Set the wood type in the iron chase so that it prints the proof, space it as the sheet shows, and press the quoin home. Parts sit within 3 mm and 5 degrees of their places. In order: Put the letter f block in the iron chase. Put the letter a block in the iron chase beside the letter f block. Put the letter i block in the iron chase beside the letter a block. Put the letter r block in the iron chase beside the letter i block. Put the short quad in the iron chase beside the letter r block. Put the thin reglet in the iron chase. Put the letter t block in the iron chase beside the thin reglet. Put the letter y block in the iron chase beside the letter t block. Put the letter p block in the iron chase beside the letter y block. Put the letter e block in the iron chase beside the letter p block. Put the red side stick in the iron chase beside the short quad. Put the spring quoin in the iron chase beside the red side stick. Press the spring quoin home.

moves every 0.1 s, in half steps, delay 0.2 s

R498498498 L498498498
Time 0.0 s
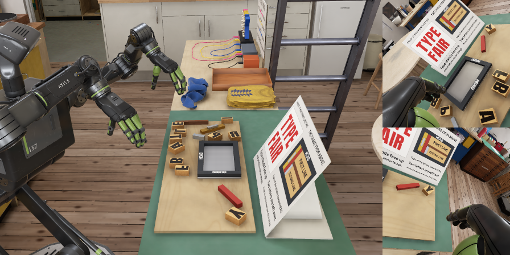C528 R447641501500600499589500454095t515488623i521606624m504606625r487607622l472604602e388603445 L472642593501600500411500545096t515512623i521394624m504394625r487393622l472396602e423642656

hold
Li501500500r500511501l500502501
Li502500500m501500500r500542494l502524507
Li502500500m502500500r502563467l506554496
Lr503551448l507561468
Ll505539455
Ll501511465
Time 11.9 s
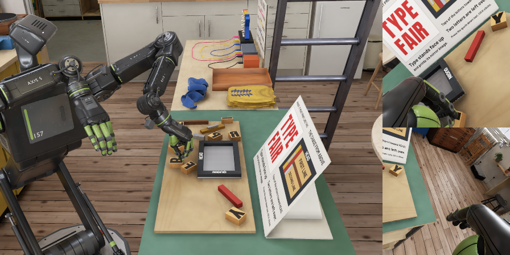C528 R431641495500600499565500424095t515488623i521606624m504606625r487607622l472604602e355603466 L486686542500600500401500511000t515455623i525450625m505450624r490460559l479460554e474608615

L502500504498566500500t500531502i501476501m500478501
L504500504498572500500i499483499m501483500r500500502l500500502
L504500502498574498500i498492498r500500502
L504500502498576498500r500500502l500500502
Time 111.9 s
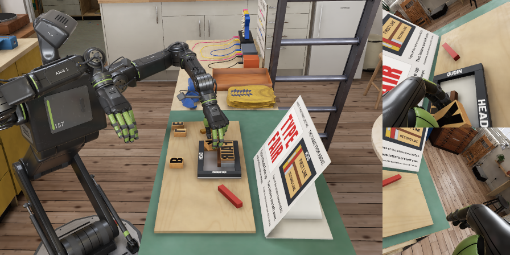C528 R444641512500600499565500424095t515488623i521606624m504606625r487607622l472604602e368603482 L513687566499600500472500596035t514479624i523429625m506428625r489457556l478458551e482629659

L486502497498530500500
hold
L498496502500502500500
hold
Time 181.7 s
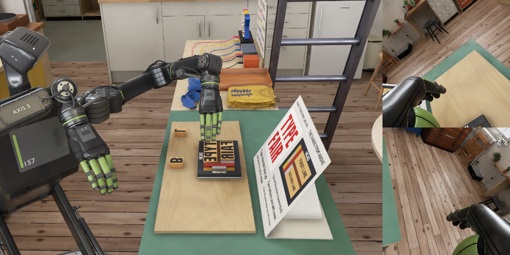C528 R439641451500600499565500424095t515488623i521606624m504606625r487607622l472604602e363603422 L507659542499600500504500600096t515512623i521394624m504394625r488393622l473398603e463637615

hold
hold
hold
hold
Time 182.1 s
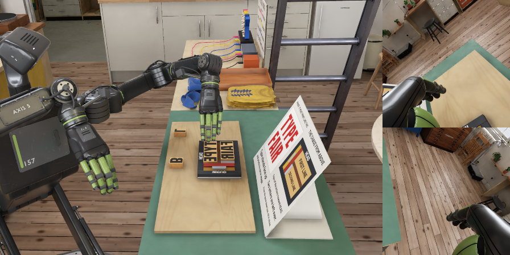C528 R439641451500600499565500424095t515488623i521606624m504606625r487607622l472604602e363603422 L507659542499600500504500600096t515512623i521394624m504394625r488393622l473398603e463637615

hold
hold
hold
hold
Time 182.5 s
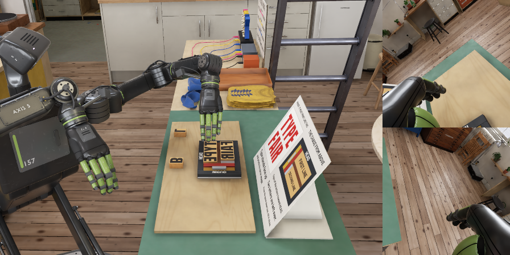C528 R439641451500600499565500424095t515488623i521606624m504606625r487607622l472604602e363603422 L507659542499600500504500600096t515512623i521394624m504394625r488393622l473398603e463637615

done
